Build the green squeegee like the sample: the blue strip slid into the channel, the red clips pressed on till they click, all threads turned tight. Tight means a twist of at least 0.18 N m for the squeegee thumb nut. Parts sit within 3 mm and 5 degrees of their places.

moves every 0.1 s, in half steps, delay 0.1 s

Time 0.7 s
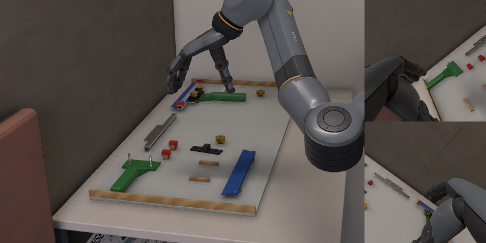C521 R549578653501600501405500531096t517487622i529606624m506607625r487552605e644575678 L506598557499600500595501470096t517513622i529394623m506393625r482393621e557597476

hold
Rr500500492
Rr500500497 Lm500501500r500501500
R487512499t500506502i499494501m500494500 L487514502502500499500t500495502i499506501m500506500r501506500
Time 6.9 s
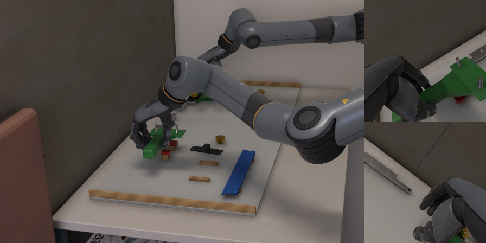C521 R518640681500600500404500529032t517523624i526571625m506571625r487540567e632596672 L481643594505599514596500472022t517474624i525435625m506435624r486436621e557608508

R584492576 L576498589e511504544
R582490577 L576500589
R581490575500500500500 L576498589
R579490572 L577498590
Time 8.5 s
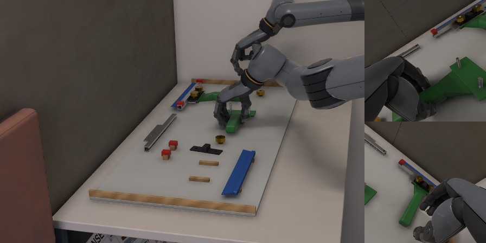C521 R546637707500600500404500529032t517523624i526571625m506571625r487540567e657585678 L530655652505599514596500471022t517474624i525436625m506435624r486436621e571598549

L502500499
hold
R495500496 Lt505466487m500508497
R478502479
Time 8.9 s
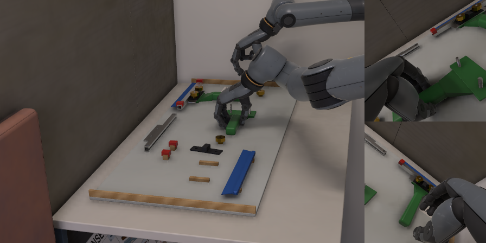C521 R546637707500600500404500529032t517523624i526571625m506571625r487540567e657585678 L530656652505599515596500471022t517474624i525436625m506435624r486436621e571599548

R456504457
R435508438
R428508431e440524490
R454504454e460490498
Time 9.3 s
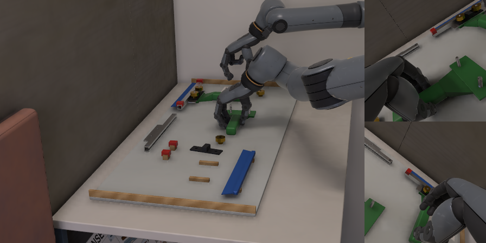C521 R533639695500600500404500529032t517523624i526571625m506571625r487540567e646590677 L530656652505599515596500471022t517474624i525436625m506435624r486436621e571599548

R484500484e486456507
Re497446509
R504500502500500500500e497448507
Re498450504
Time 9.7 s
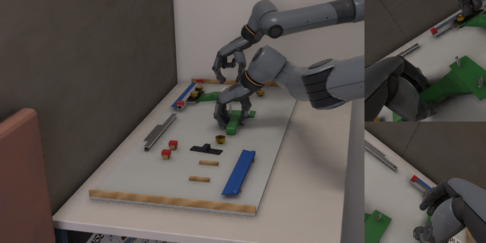C521 R532639693500600500404500529032t517523624i526571625m506571625r487540567e644580678 L530655652505599515596500471022t517474624i525435625m506435624r486436621e571599548

Re492454503
Re494458502
R500498500e492460498 Le499498503
Re493462497
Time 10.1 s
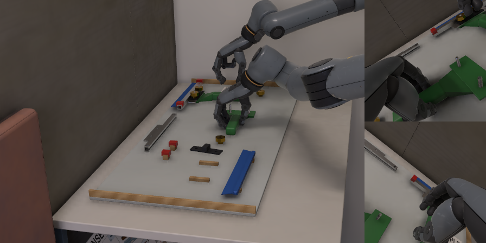C521 R531639693500600500404500529032t517523624i526571625m506571625r487540567e643570678 L530656652505599515596500471022t517474624i525435625m506435624r486436621e571598549

Re488462496
Re489462495
Re489468495
Re488468494
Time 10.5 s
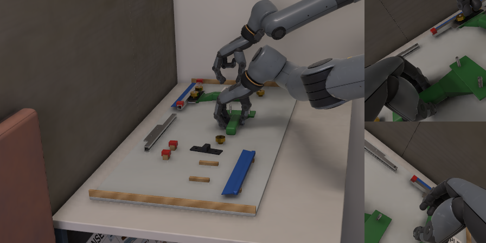C521 R531638693500600500404500529032t517523624i526571625m506571625r487540567e640563677 L530656652505599515596500471022t517474624i525436625m506435624r486436621e571598548

Re487464492
Re484466491
R501502497e484470491
Re483470490
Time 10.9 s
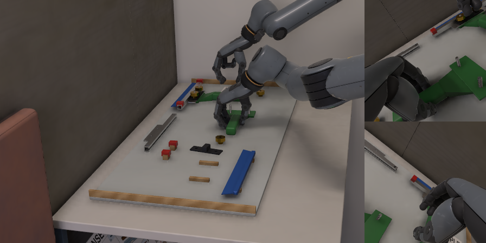C521 R531639693500600500404500529032t517523624i526571625m506571625r487540567e637555676 L530656652505599515596500471022t517474624i525436625m506435624r486436621e571598548

Re481464486
R495500496e477466484 Lt503472490i499517494m500507497r500504499
R468502471 Lt501489497i500506498m500503499r500502500
R436508439 Lt500501500i500499500m500499500r500499500
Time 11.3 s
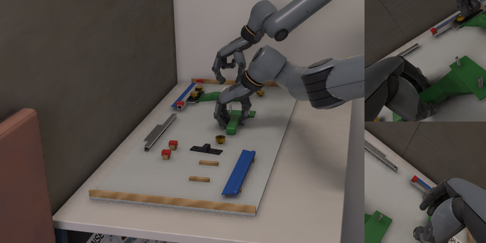C521 R529639691500600500404500529032t517523624i526571625m506571625r487540567e631549672 L530656652505599515596500471022t517474624i525435625m506435624r486436621e571598548

R419510422 Lt500501500i500499500r500499500
R416510420 Lt500501500i500498500m500498500r500498500
R417510419e422512461 Lt500501500i500498500m500497500r500497500
R418508420 L500498500t500504500i501494500m500495500r499494500
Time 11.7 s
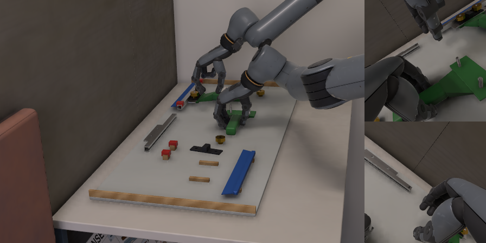C521 R510641673500600500404500529032t517523624i526571625m506571625r487540567e615553666 L530655652505599515596500471027t517477624i525433625m506433624r486434621e571598548

R417506421500500500500 L500478500t500509500i501490500m500490500r499489500e489484498
R422508425 L500470500i501490500m500491500r499489500
R452506451 L499482498t500505500m500493500
R484502484
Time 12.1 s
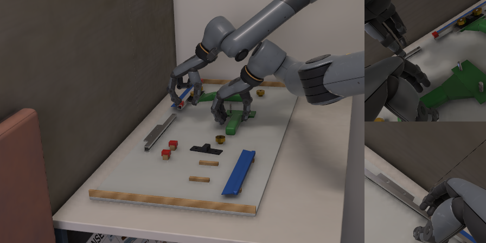C521 R495643659501600500404501529032t517523624i526571625m506571625r487540567e603557657 L529652652505599515596500471044t517484624i526423625m506424624r485423622e569596548

hold
hold
Lt500499500
hold
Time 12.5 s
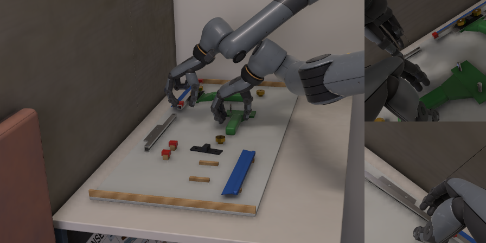C521 R495643659500600500404500529032t517523624i526571625m506571625r487540567e601558656 L530651652505599515596500471047t517485624i526422625m506422624r485421621e569596548

L499500498
L499500498
hold
hold
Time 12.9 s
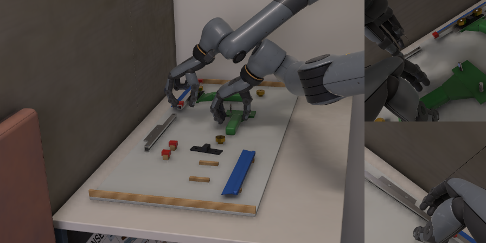C521 R495643659500600500404500529032t517523624i526571625m506571625r487540567e601558656 L530651652505599515596500471046t517484624i526422625m506422624r485421621e569596548

hold
Le495490496
Le486468497
Le482450502
Le486442505
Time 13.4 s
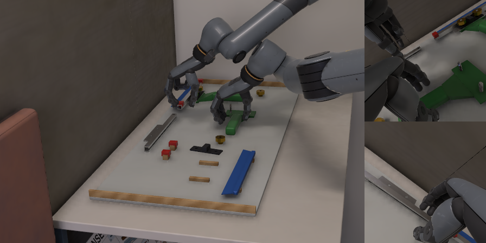C521 R495643659500600500404500529032t517523624i526571625m506571625r487540567e601558656 L530652652505599515596500471046t517484624i526422625m506422624r485421621e567590548

Le492440510
Le499440513
Le505444518
Le512444521
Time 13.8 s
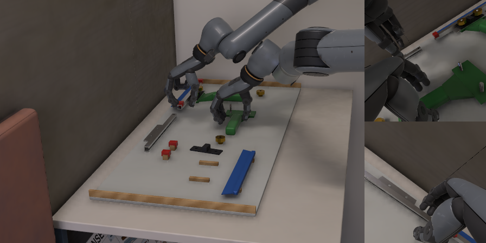C521 R495643659500600500404500529032t517523624i526571625m506571625r487540567e601558656 L529652652505599515596500471046t517484624i526422625m506422624r485421621e566577551

R499500498 L501494497e512448521
R490502490 L499474488
R488502489 L501470487
R493500493 L500482490498500501500
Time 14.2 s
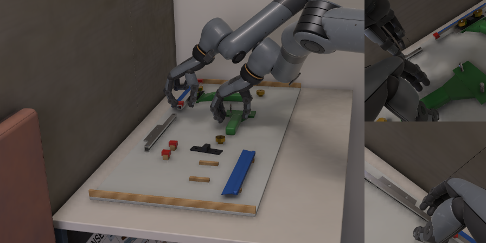C521 R494643657500600500404500529032t517523624i526571625m506571625r487540567e600559654 L530648651505599515596500471046t517484624i526422625m506422624r485421621e566567551

R499500498
hold
hold
hold
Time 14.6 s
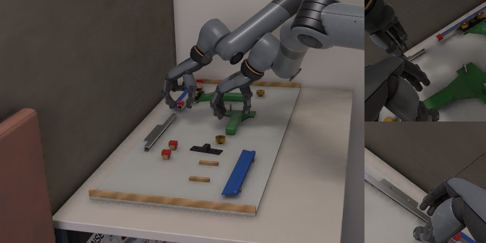C521 R493643657500600500404500529032t517523624i526571625m506571625r487540567e600559654 L530647650504599514596500471046t517484624i526422625m506422624r485421621e566566551

L500500500
R488502486 L500494490
R466508468 L504482471496500501500
R456514460 L509474443492500503500
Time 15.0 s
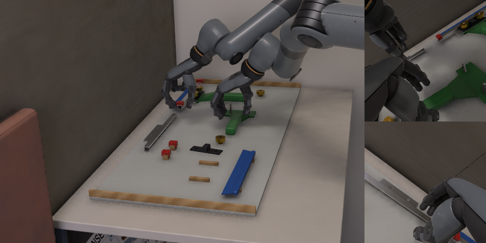C521 R491643655500600500404500529032t517523624i526571625m506571625r487540567e597561651 L530646649504599514596500471046t517484624i526422625m506422624r485421621e564564549

R461520464 L511474414489502502500
R477516477 L514478400487502502500e470436436
R492508491 L517478398487502502500e479434437
L516480411488500504500e487446446
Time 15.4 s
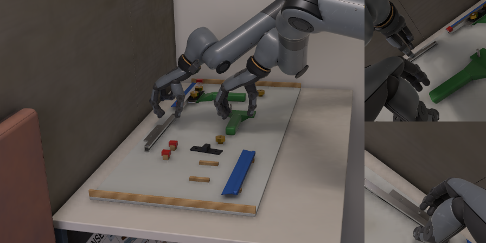C521 R484647649501600500404501529032t517523624i526571625m506571625r487540567e592566646 L532641633502600507595500470046t517484624i526422625m506422624r485421621e559554539

R501500502 L512486433489500502500e493462458
L506494459
hold
L499500496
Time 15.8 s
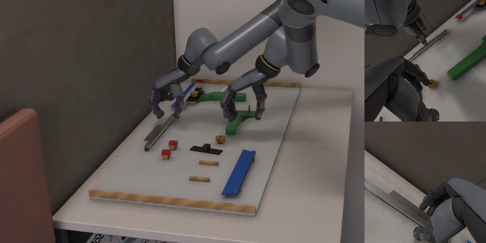C521 R484647649500600500404500529032t517523624i526571625m506571625r487540567e592566646 L535638618500600501595501469046t517484624i526422625m506422624r485421621e557545530

hold
hold
hold
hold
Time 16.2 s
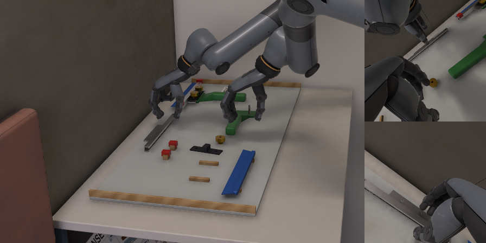C521 R484647649500600500404500529032t517523624i526571625m506571625r487540567e592566646 L535638617500600501595500470046t517484624i526422625m506422624r485421621e557545529

L501500502
hold
hold
hold
R486510490
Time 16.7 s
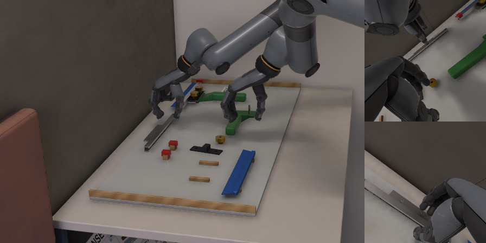C521 R484647649500600500404500529032t517523624i526571625m506571625r487540567e592566646 L535638617500600501595500470046t517484624i526422625m506422624r485421621e557545529

R473524482
R475532481
R482530488
R492530496
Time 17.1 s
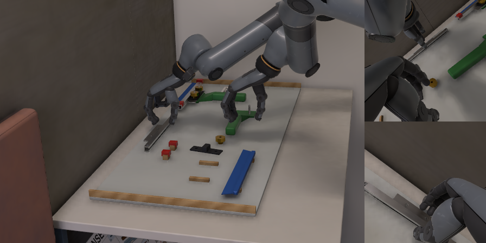C521 R479652646501600500404501529032t517523624i526571625m506571625r487540567e588574638 L535638617500600501595500470046t517484624i526422625m506422624r485421621e557545529

R499526498
R500514500
R500506500
hold
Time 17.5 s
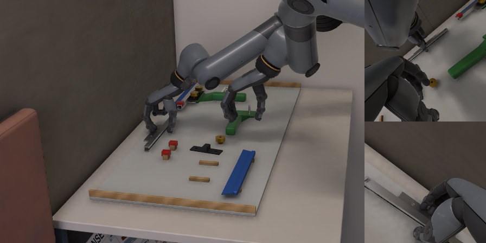C521 R479656645500600500404500529032t517523624i526571625m506571625r487540567e587577637 L535638617500600501595500470046t517484624i526422625m506422624r485421621e557545529

Rt500504500i500497500m500497500
Rt500506500i499495500m500495500
Rt500506500i499495500m500495500
Rt500505500i499494500m500495500
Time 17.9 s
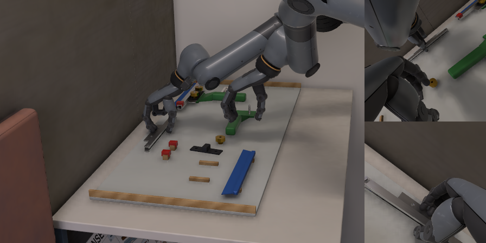C521 R478656645500600500404500529025t517527624i526569625m506568625r487540567e587577637 L535638617500600501595500470046t517484624i526422625m506422624r485421621e557545529

Rt500505500i499494500m500495500
Rt500505500i499493500m500495500
Rt500505500i499493500m500495500
Rt500500499i499492499m500495500
